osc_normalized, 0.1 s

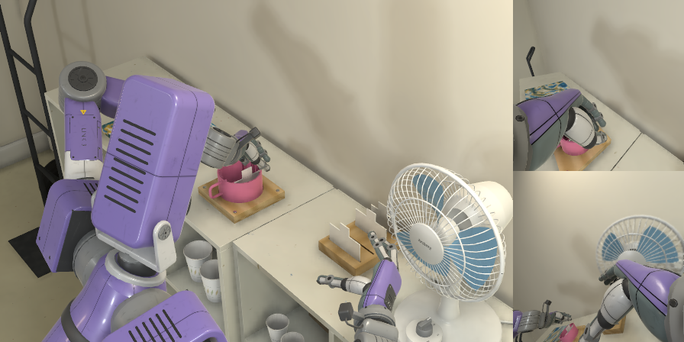R 426 -133 1180, -5 98 -20, 95 10 28, 96, tips 15 -12 123, 21 106 124, 4 106 125, -13 107 122. L 518 350 1060, 57 -9 -82, -26 -96 -7, 8, tips 15 -35 125, 24 -58 125, 6 -59 125, -10 -40 66. Camera -196 -1050 2168, 36 73 -58, 88 -48 -5

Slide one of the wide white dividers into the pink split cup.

[0.000, 0.000, 0.000, 0.000, 0.000, 0.000, -1.00, 0.000, 0.000, 0.000, 0.000, 0.000, 0.000, 0.000, 0.000, 0.000, 0.000, 0.000, 0.000, 0.028, -0.090, 0.001, -0.009, 0.002, -0.107, 0.84, 0.000, 0.000, 0.000, 0.000, 0.000, 0.000, 0.000, 0.000, 0.000, 0.000, 0.000, 0.000]
